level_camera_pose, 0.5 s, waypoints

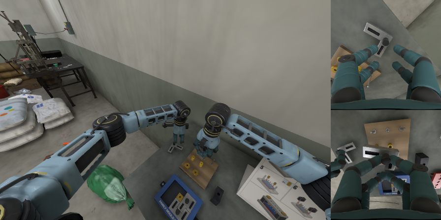R 174 466 282, -1 100 1, 66 2 -75, 8, tips 19 -12 130, 19 12 130, -19 4 130, -19 -5 130. L 72 541 406, -1 100 0, 2 0 100, 27, tips 19 21 131, 19 -22 131, -19 -21 131, -19 21 131. Base. Camera 623, 0 62 78, 100 0 0
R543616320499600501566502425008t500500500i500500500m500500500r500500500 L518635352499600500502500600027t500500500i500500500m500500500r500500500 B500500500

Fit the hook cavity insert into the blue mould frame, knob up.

R521619301498600502507502400000t500529482i500457464m500461464r500539464
